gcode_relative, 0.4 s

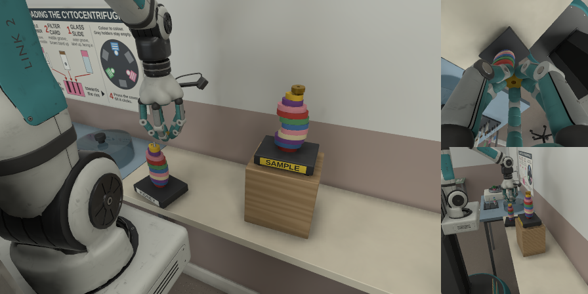R 393 100 212, 0 0 -100, -96 27 -1, 20, tips 0 -15 147, 13 -4 146, 10 14 147, -13 17 147, -18 -6 147. Camera -78 -296 523, 76 40 -51, 45 -89 -3

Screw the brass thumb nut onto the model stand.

G91 G1 X-1.3 Y38.1 Z0.4 A-0.1 B0.0 C19.1 S4.6
